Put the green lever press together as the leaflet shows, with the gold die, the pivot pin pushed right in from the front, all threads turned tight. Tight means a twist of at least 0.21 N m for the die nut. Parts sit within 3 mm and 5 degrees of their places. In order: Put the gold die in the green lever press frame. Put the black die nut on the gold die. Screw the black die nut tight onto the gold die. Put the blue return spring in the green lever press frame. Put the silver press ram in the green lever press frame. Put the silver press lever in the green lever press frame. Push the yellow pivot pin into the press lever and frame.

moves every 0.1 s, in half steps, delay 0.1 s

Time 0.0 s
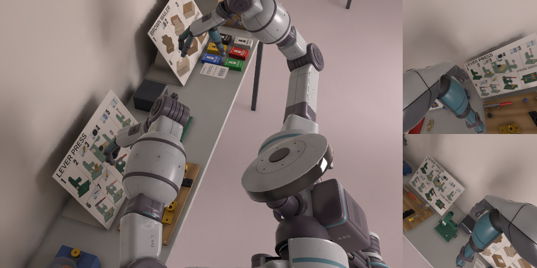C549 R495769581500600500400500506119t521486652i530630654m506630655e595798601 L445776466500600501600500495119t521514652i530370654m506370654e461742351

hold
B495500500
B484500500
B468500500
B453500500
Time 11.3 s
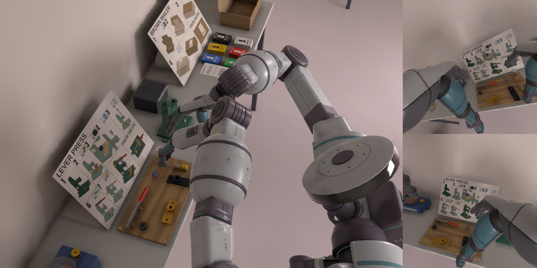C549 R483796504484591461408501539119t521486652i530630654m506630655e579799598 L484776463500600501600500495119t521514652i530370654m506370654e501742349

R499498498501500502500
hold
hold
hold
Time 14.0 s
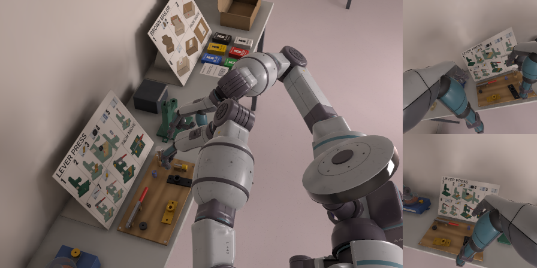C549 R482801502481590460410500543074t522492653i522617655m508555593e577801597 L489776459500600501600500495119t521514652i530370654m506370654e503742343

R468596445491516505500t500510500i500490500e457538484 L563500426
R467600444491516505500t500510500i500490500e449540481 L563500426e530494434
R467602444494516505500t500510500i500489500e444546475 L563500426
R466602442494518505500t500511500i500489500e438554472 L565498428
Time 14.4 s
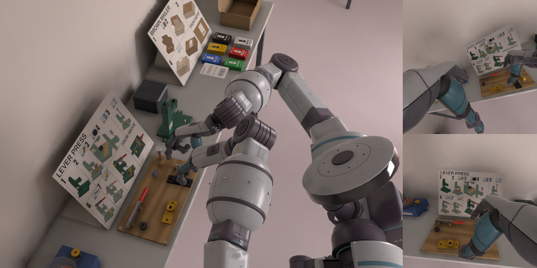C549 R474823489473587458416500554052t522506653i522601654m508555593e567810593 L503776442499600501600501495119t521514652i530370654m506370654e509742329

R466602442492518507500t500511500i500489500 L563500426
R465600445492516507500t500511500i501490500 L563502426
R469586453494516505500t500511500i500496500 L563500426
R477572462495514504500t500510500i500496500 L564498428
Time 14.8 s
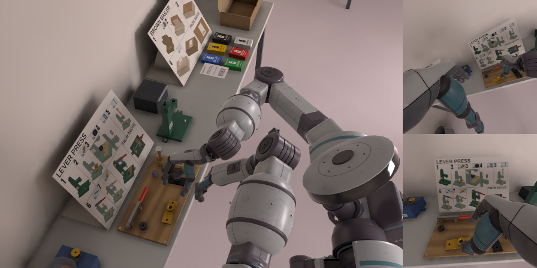C549 R467842478466583457422501563032t522520653i522590654m508554593e555823586 L516776428499600501600501495119t521514652i530370654m506370654e516742316

R486552478497510503500t500499500i500499500e476534479 L566498427
R494540490t500506499i501490499m500500498e492520491 L564500431
R499520498500502503500t500501500i500499500m500500501e500508497 L555500441
R500510500t500504500m500500501 L541500456
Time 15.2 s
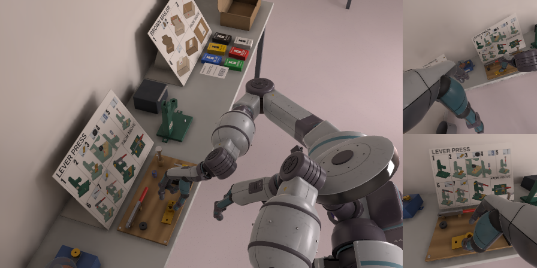C549 R465850475463582457425501566024t522525653i523584654m509554592e552828583 L527776415499600501600501495119t521514652i530370654m506370654e525744304

Rt500504500i500498500m500500501 L521498476
Rt501515497i502485497m500500496
Rt500501500i500502500m500500499
Rt499497501i499507501m500500501 L498500501
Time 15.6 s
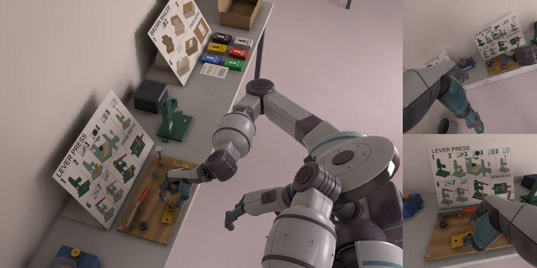C549 R465851475462582457425500567011t522535652i524578653m509554591e553828583 L531776411500600501600500495119t521514652i530370654m506370654e527744301

hold
R503506497500502500500
R505516493499504498500
R505526493
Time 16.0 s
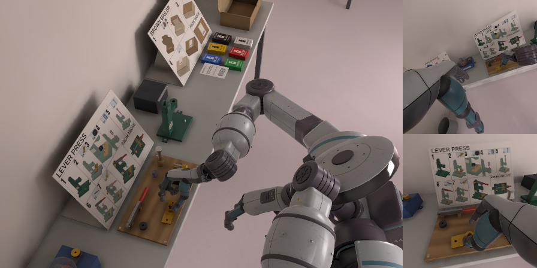C549 R465852475462582457426501567022t521529653i522587655m509554593e552829582 L532776411500600501600500495119t521514652i530370654m506370654e527744301

R502530496500502497500
R502526499
hold
hold
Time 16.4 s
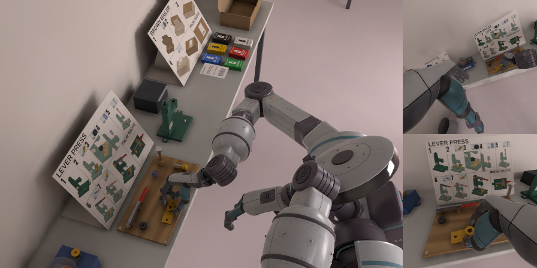C549 R466857474462582458427501568022t521529653i522587655m509554593e552832582 L531776411500600501600500495119t521514652i530370654m506370654e527744301

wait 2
Rt500503500i500499500
Rt500507500i500496500
Ri500495500
Rt500505500i500495500
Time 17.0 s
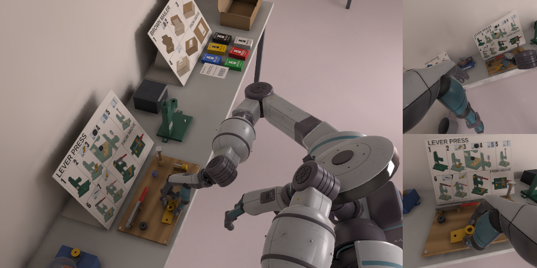C549 R466857474462582458427501568017t521532653i523585655m509554593e552832582 L531776411500600501600500495119t521514652i530370654m506370654e527744301

Rt500505500i501495500
Rt500502500i501495500
Rt500500499i501495500
Rt500507498i500496499m500500499
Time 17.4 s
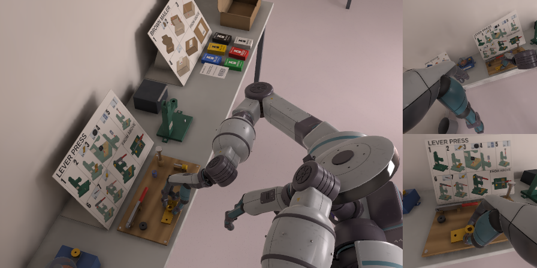C549 R466857474462582458427501568011t522535653i523579655m509554592e552832582 L531776411500600501600500495119t521514652i530370654m506370654e527744301

Rt501513497i501491497m500500496
Rt501517496i502487496
Rm500500496
R498498501t501516496i502487496m500500496
R498494501m500500496
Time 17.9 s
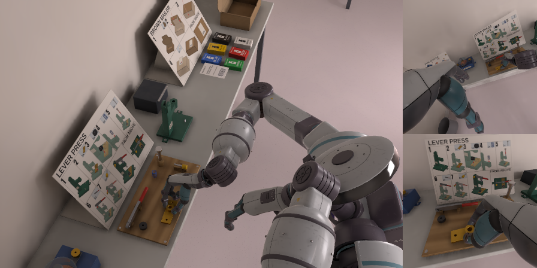C549 R465857474462582458427502568010t522537653i524579655m509555586e552832582 L531776411500600501600500495119t521514652i530370654m506370654e527744301

R500482500m500500496
R502470499t502513497i502488497m500500496
R502460499t503515496i502486496m500500496e490478501
R500458500m500500496
